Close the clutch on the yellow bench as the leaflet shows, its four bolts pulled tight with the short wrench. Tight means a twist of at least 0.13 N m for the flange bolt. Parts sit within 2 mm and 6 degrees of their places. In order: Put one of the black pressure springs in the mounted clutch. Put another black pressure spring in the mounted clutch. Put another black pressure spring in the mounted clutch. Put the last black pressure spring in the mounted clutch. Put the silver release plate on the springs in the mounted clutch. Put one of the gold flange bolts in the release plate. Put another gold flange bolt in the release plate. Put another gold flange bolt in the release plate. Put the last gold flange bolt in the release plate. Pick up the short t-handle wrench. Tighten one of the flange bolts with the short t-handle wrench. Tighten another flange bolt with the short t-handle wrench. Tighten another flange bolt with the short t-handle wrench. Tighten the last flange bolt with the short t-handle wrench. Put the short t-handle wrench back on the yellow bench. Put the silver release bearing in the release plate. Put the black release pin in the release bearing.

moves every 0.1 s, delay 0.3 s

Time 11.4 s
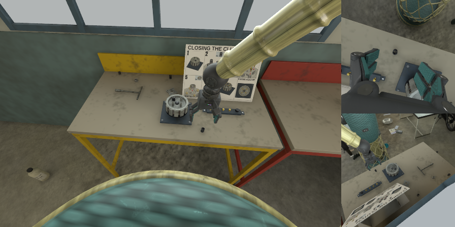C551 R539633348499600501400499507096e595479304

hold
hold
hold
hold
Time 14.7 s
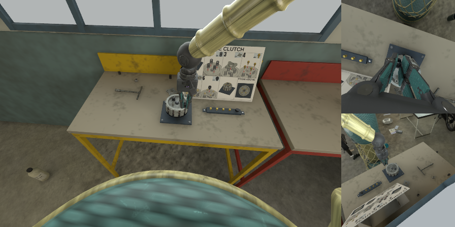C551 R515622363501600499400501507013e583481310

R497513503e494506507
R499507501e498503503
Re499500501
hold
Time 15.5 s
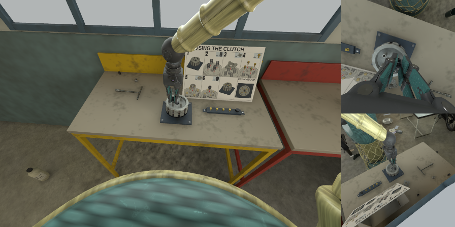C551 R503624371500600500400500507013e574486317

R501502500
R500504500
R500505499
R500505500
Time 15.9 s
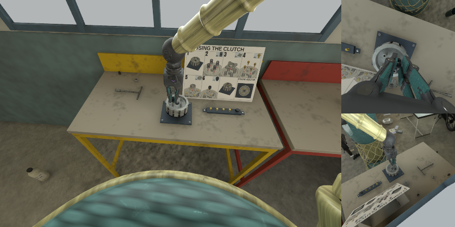C551 R503624371500600500400500507013e574486316

R500505500
R499505500
R500505499
R500505500
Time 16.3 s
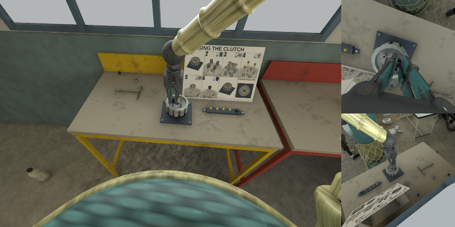C551 R504626371500600500400500507013e573486317

R500505500
R500505500
R500505500
R500505499
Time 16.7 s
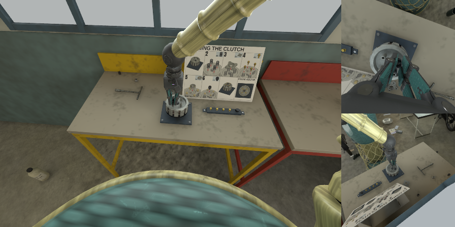C551 R504628372500600501400500506013e572487318

R500505499e501504503
R500505500
R500505500
R500505500
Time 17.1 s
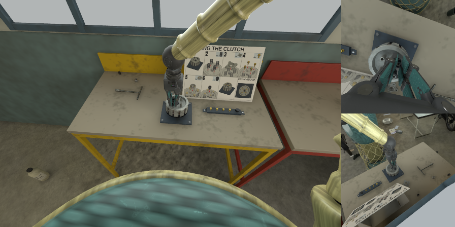C551 R504631371500600501400500507013e572488319

R500504499
R500500500
hold
hold
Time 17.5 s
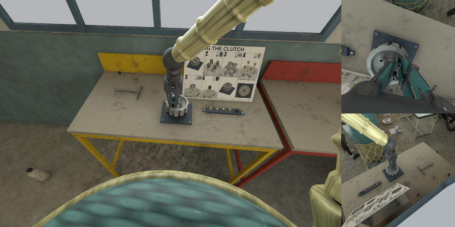C551 R504632372500600501400500507013e572489320

hold
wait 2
R500500500500500500513
hold
hold
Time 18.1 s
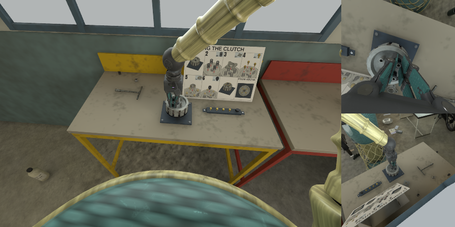C551 R504632372500600501400500507013e571489320

hold
R500499499
R500491499
R500479500
R500471500
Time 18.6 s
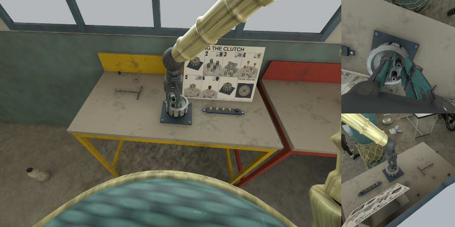C551 R504633372500600501400500507026e571489320

R500470499e511489488
R499479500
hold
hold
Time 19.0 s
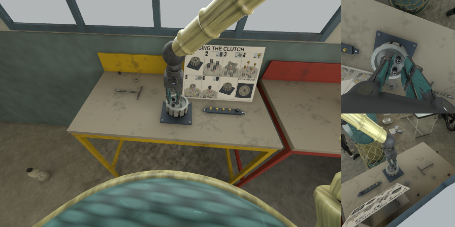C551 R504625371500600501400500507026e574485316

R500500500
hold
hold
B500500502
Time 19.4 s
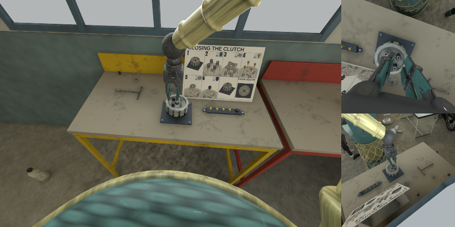C551 R504620371500600501400500506026e576484314

B502500511
B505500525
R498501501 B508500540
B510500553
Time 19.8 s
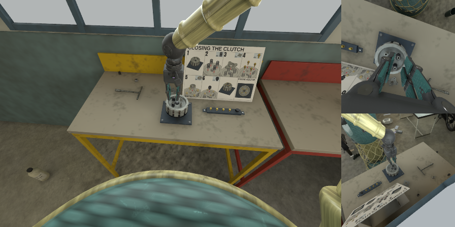C551 R504620371500600501400500507026e576484314

B512501563
R498500500 B513501569
R498500500 B514501569
B513501567
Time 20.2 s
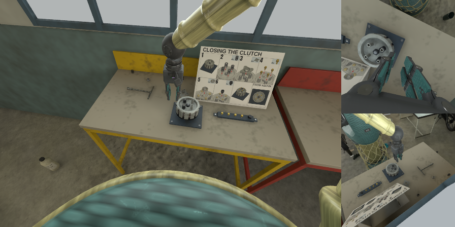C551 R503620371500600501400500507026e575484314

B512501562
B510501552
R501499499 B508500540
B505500525
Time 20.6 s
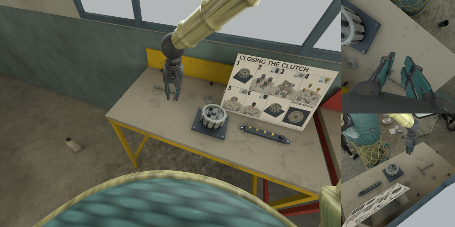C551 R503620371500600500400500507026e575484314

B502500511
R502499499
hold
hold
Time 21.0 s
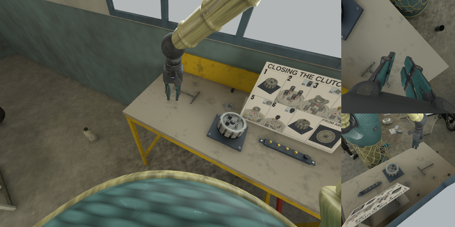C551 R503620371500600500400500507026e575484315

hold
hold
hold
R500487500
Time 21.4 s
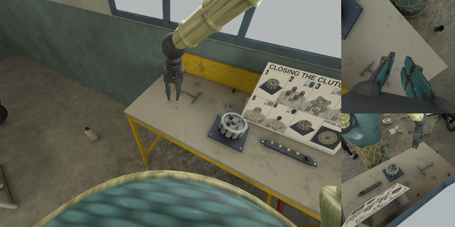C551 R504620371500600501400500507026e575484314

R501477503500500500509
R504484520501503500500
R507500539501506500508e500514514
R509510550500507499500e498523522
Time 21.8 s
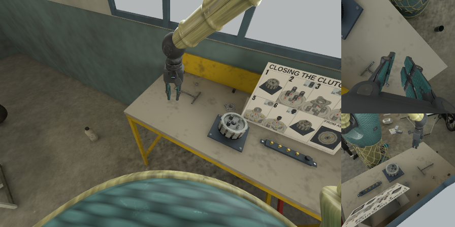C551 R504619371500600500400500506026e576483313

R510512553501507499505e495524523
R510511550502507500500e493524522
R510511550502508500504e492524522
R510512552502508499500e491526522
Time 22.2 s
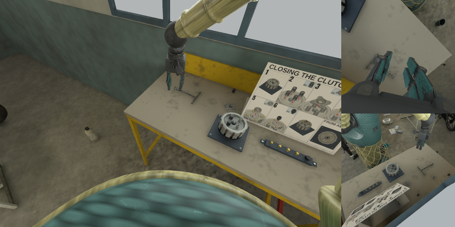C551 R506615386500600501401500514040e577487317

R510513552502507499505e491528522
R510512551502507499500e490530522
R510511551502508500505e489532521
R510512551502508500500e488534521
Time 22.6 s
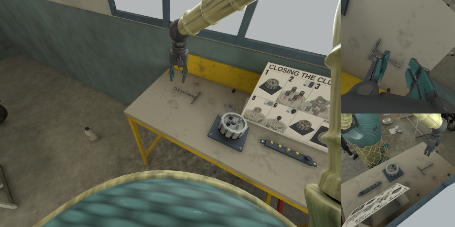C551 R510620408501600502403500525050e574499327

R510513552502507499505e486537521
R510512552502507499500e484540521
R510511551503508499504e483543520
R510511551503508499500
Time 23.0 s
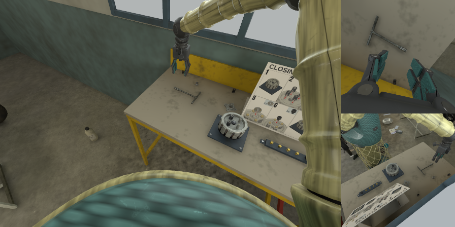C551 R514625431502600503407500536061e569513337

R509513549502507499500
R506519536502505500500
R503524519502503500500
R502517508
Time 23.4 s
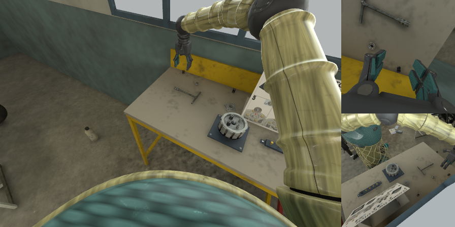C551 R518630450503600505410501544070e562533346

R500508504
hold
hold
hold
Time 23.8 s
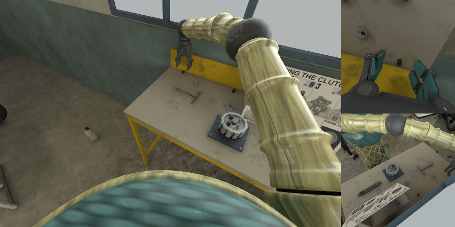C551 R520638464503600506414500550070e555549350

hold
R498515503501500499466
R496529506501499499462
R495530505501499499500
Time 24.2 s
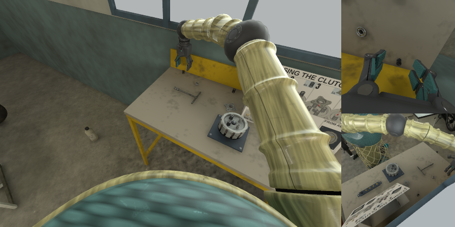C551 R520639464503600506414500550070e555549350

R498520503
R500509500
R500504499
R500502500
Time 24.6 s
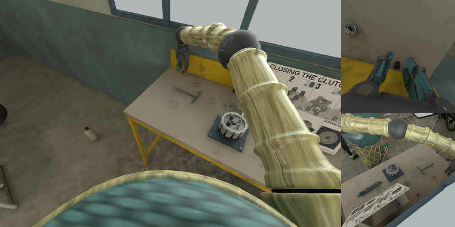C551 R519648466504600507413500549032e552557351

hold
R500500499500500500476
hold
hold
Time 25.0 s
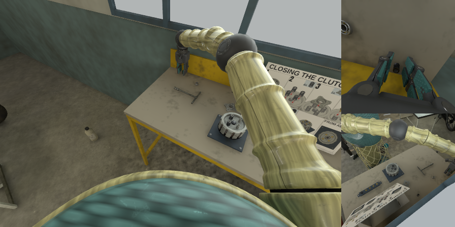C551 R518651466504600508413500550032e551559352

hold
hold
hold
R499490499
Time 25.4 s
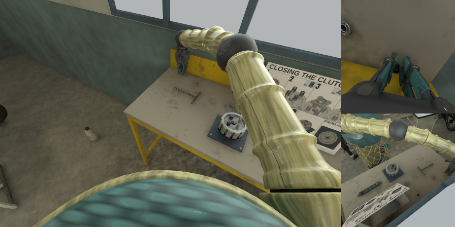C551 R519651466504600508413500550017e552559352

R498479497
R495469491e508471496
R493466483e512460493
R504474471e523449488
R517485459e533444484
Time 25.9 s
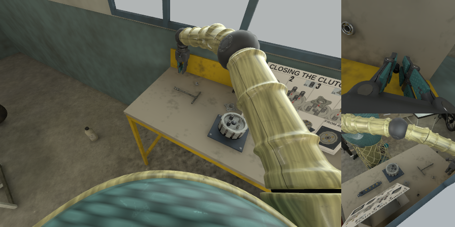C551 R518647465505600508413500550017e552555351

R524490452e537445480
R525491450e535450478
R524491450
R524491451498500501500
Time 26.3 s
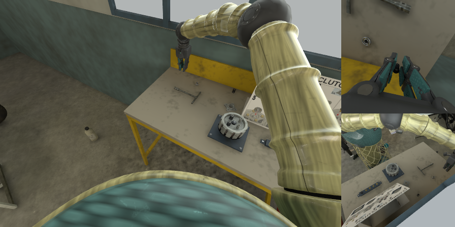C551 R520637454505599509413500550017e562533346

R526491450
R526491450e528465474
R525491451e527468473
R525491451e524470472
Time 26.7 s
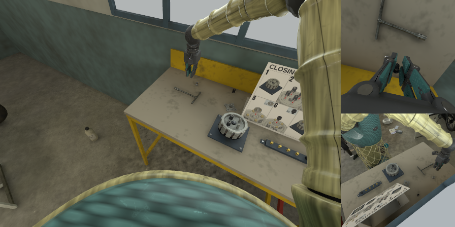C551 R530633435505600509413500550017e576512336

R525492451e523471470
R525491451e522473470
R525491450498500500500
R525491450
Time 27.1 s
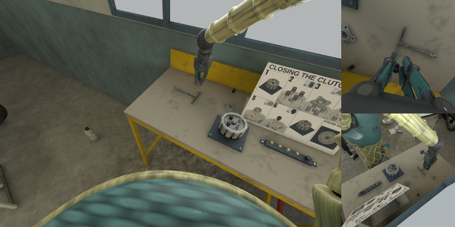C551 R543629411504600508413499550017e587497324

R525492451e521478467
R526492451e522479465
R526491450e522480464
R525491450e520481463
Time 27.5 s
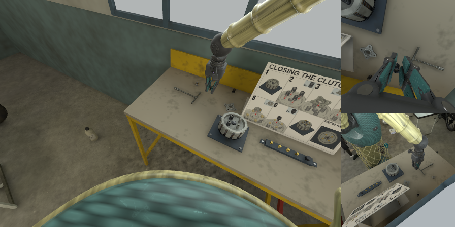C551 R554625390504600507413500550017e596485310

R525491451499500500500e519482461
R525492451e519484460
R525492451498500500500
R524494453
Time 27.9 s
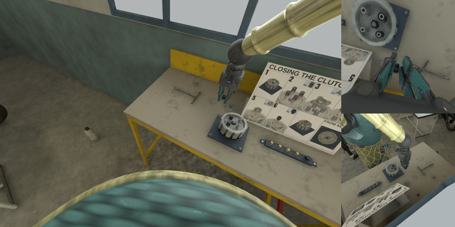C551 R566622368504600507413500550017e605476294

R517504467
R509514484
R504515496
R501509499
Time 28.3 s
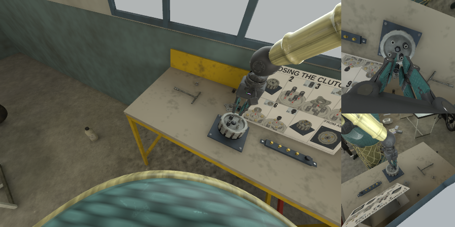C551 R576618348503600506413499550017e613469276

R500502498e502502501
Re504501499
hold
hold
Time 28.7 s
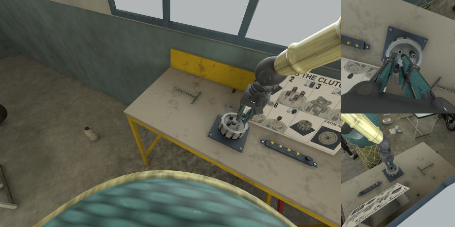C551 R579623343504600505413501550017e613469277

hold
hold
hold
hold
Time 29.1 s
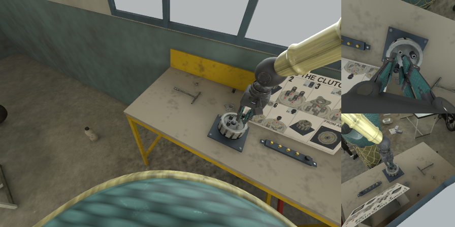C551 R579623343504600505413500550017e613470277

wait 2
R500500501
R501502501500500501500
R500504500
R500505500
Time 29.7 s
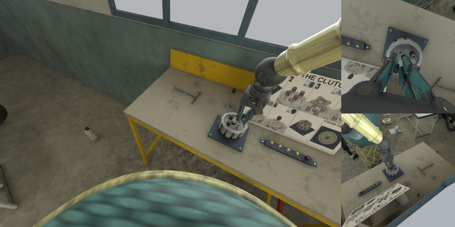C551 R579623343504600506413500550017e613470277

R500505500
R499505500
R500505499
R500499500
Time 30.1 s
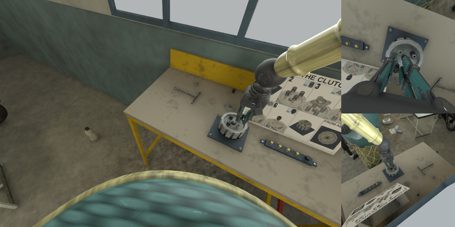C551 R579625343503600506413499550017e614471278

hold
hold
R499500499
hold
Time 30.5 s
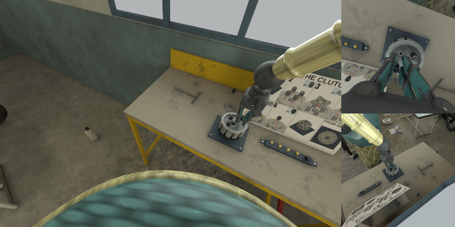C551 R580626343503600506413500550017e613471279

hold
R500497500
R500494500
R499495500
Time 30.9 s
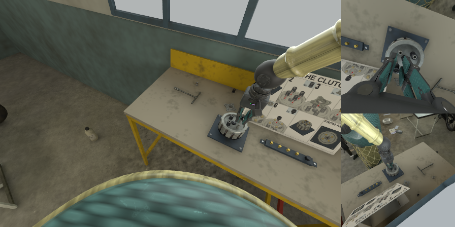C551 R580626343503600506413500550017e614471279

hold
hold
hold
hold
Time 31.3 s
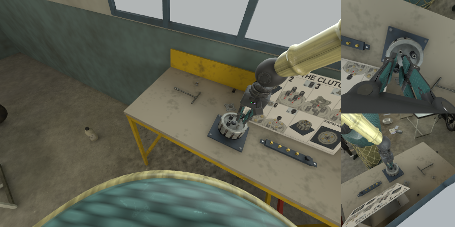C551 R580624343503600506413500550017e614470278

R500500500
R501501500
R501503499
R500504499
R500505500
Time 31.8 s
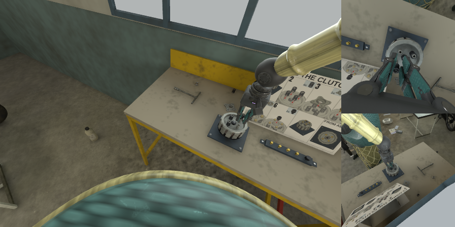C551 R580624343503600506413500550017e614470278

R499505500
R499505500
R500505500
R500505500
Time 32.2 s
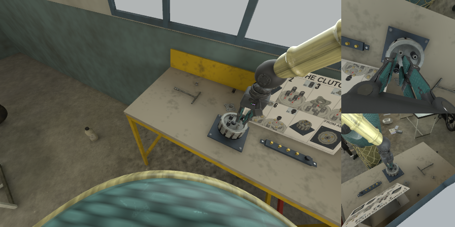C551 R580626343503600506413500550017e613471279

R500505500
R500505500
R499505500
R499505500
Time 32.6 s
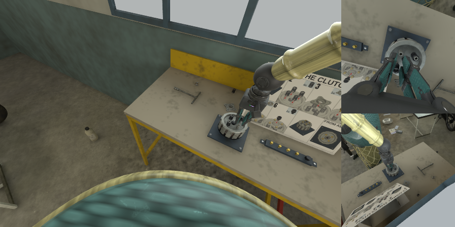C551 R580628343503600505413500550017e612471281

R499505500
R500505500e498502505
R500505499e499502505
R500504499e499502504
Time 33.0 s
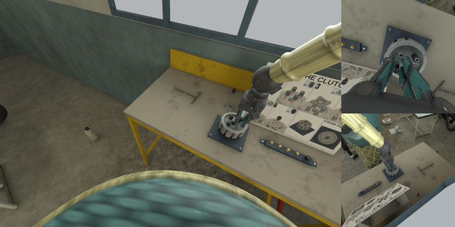C551 R580630343503600506413500550017e611472283

R500500500
hold
hold
hold
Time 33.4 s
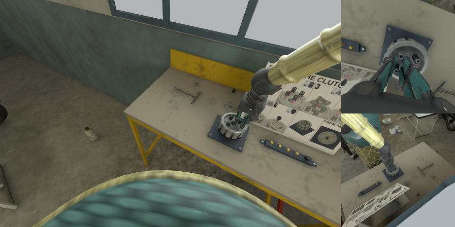C551 R580632343503600507413499550017e609472285

hold
hold
R499500500500500500510
R499500500500500500507
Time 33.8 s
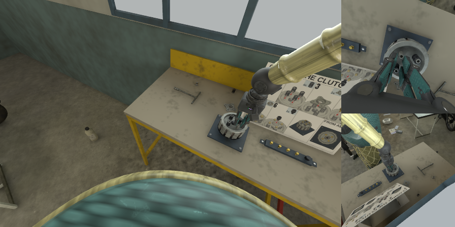C551 R580632343503600506413499550017e610472285

hold
hold
R500495499
R500483499
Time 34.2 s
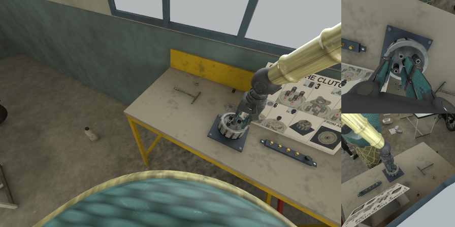C551 R580632343503600506413500550025e610472285

R498476506500500500522
R493480521
R491490536499500500535e504510514
R492501546e503518527
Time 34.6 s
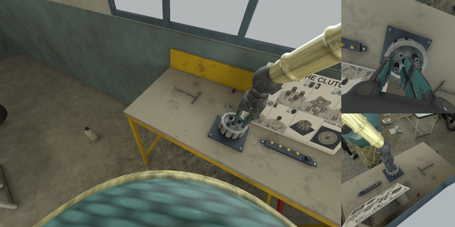C551 R580629343503600506413500550024e611471281

R497506549499500501513e504522531
R504507549499500501500e506524531
R510507548e508526528
R515508548500500500500e510527525
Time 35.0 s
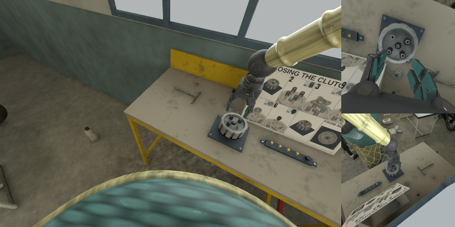C551 R577623354503600505413500550064e613475286

R520508547499500500500
R522507546
R522507545500500501500e510527521
R522506545e509529521
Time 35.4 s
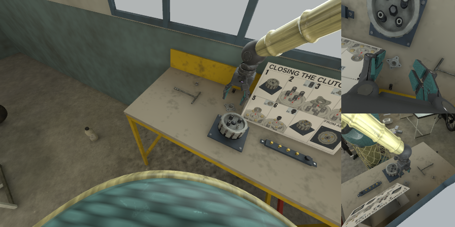C551 R580627378502600502413500550071e616486298

R522507545500501500500e506529522
R522507545500501500500
R519510540500500500500
R513518526
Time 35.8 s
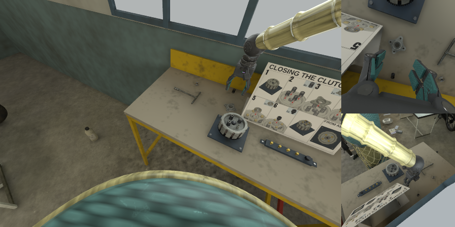C551 R589630398501600501413500550071e620498308

R506520513
R502513505
R500505502
hold
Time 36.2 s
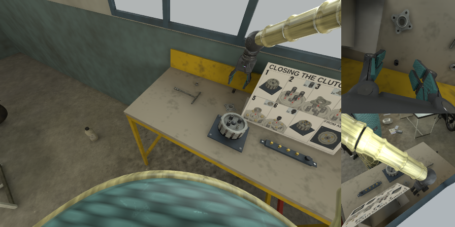C551 R596635415500600499413500550071e620510318

hold
R501515501500500501465
R501529502500500501461e503520510
R501530502e502519509
